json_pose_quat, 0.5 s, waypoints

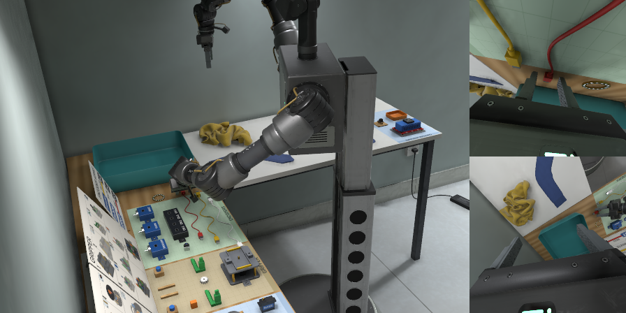R 410 -483 456, 0 0 -100, 0 100 0, 110. L 542 -151 18, 19 -65 -74, 96 29 0, 41. Base. Camera 247 1624 1074, 4 -89 -46, -100 -1 -7
{"right": {"position": [0.410, -0.483, 0.456], "rotation": [0.000, 0.000, -1.000, 0.000], "gripper": 0.110}, "left": {"position": [0.542, -0.151, 0.018], "rotation": [0.289, 0.556, 0.749, -0.216], "gripper": 0.041}, "base": [0.000, 0.000, 0.000]}

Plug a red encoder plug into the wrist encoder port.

{"left": {"position": [0.542, -0.151, 0.016], "gripper": 0.001}}
